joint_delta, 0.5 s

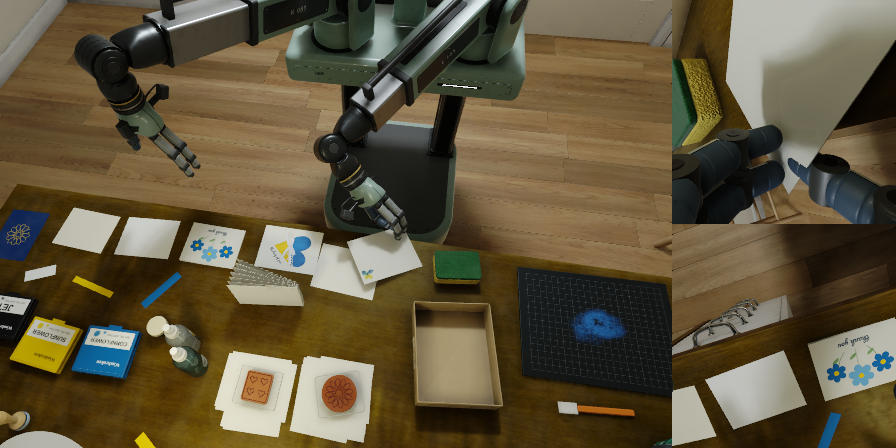R joints 31 105 158 0 -105 -106, 529 -456 945, 0 0 -100, 26 97 0, 126, tips 0 -75 146, 12 74 147, -12 74 147. L joints -36 76 77 -50 -87 105, 529 46 762, 37 67 -64, -31 -56 -77, 2, tips 0 11 144, 12 -9 146, -12 -7 146. Torso joints 526. Camera 1015 46 1642, -48 -14 -87, -19 98 -5

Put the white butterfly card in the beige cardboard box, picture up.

L527579484508474410498t500492497i500509496m500506498
